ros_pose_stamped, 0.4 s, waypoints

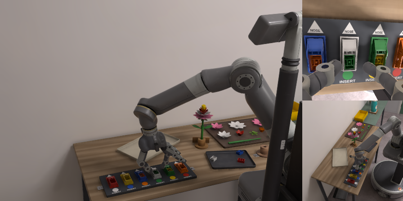R 294 479 58, 8 -16 -98, 15 -98 17, 36, tips 0 -31 176, 30 117 163, 0 28 178, -30 116 164. Camera -927 744 845, 91 -18 -36, -20 -98 0
pose: {position: {x: 0.2936, y: 0.4790, z: 0.0582}, orientation: {x: 0.993, y: 0.076, z: 0.034, w: 0.082}}
gripper: {position: 0.0361}
thumb: {thumb_x: 0.0000, thumb_y: -0.0309, thumb_z: 0.1755}
index: {index_x: 0.0303, index_y: 0.1169, index_z: 0.1630}
middle: {middle_x: 0.0000, middle_y: 0.0284, middle_z: 0.1778}
ring: {ring_x: -0.0303, ring_y: 0.1162, ring_z: 0.1643}

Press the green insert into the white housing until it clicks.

pose: {position: {x: 0.2997, y: 0.4518, z: 0.0654}, orientation: {x: 0.993, y: 0.079, z: 0.010, w: 0.089}}
gripper: {position: 0.0414}
thumb: {thumb_x: 0.0000, thumb_y: -0.0332, thumb_z: 0.1754}
index: {index_x: 0.0303, index_y: 0.1239, index_z: 0.1580}
middle: {middle_x: 0.0000, middle_y: 0.0313, middle_z: 0.1782}
ring: {ring_x: -0.0303, ring_y: 0.1240, ring_z: 0.1579}
